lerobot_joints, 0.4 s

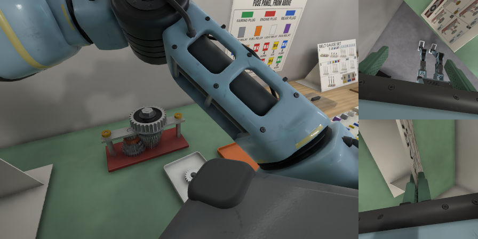R joints 148 8 -124 68 -40 51 74, 626 22 252, 25 42 -87, 45 75 49, 3. L joints 5 144 44 95 141 -94 37, 426 261 398, 0 0 -100, 0 -100 0, 110. Torso joints 427. Base. Head -54 36. Camera 155 -71 492, 48 -65 -58, -81 -59 0
{"right_j1.pos": 147.6, "right_j2.pos": 7.7, "right_j3.pos": -124.3, "right_j4.pos": 68.3, "right_j5.pos": -40.2, "right_j6.pos": 50.8, "right_j7.pos": 73.7, "right_grip.pos": 2, "left_j1.pos": 5.0, "left_j2.pos": 144.1, "left_j3.pos": 43.6, "left_j4.pos": 94.7, "left_j5.pos": 140.8, "left_j6.pos": -94.5, "left_j7.pos": 37.3, "left_grip.pos": 100, "t1.pos": 427.2, "forward.pos": 0.0, "left.pos": 0.0, "turn_left.pos": 0.0, "pan.pos": -53.7, "tilt.pos": 35.7}

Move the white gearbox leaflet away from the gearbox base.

{"right_j1.pos": 147.3, "right_j2.pos": 8.1, "right_j3.pos": -124.2, "right_j4.pos": 69.0, "right_j5.pos": -40.2, "right_j6.pos": 49.8, "right_j7.pos": 73.7, "right_grip.pos": 0, "left_j1.pos": 5.0, "left_j2.pos": 144.1, "left_j3.pos": 43.6, "left_j4.pos": 94.7, "left_j5.pos": 140.8, "left_j6.pos": -94.5, "left_j7.pos": 37.4, "left_grip.pos": 100, "t1.pos": 427.2, "forward.pos": -0.1, "left.pos": -0.1, "turn_left.pos": 0.0, "pan.pos": -53.6, "tilt.pos": 35.7}
